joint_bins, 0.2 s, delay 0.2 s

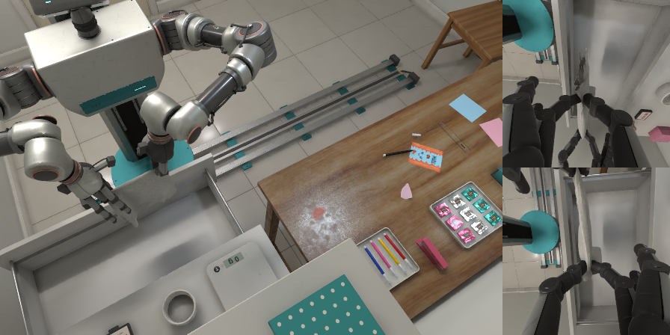R joints 118 44 -95 119 119 -78 74, 501 -142 981, -1 27 -96, 100 1 0, 0, tips 0 -6 146, 23 78 145, 0 11 148, -23 77 146. L joints 114 23 -99 90 -61 76 65, 502 0 982, 0 -27 -96, 100 1 0, 0, tips 0 4 145, 23 -78 145, 0 -13 147, -23 -77 145. Torso joints 527. Base. Camera 1050 -13 1857, -42 25 -87, 49 87 1

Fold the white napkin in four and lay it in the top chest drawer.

129 129 128 130 128 128 129 0 128 128 128 128 128 128 128 128 128 128 128 128 129 128 128 129 128 128 129 1 128 128 128 128 128 128 128 128 128 128 128 128 128 128 114 128
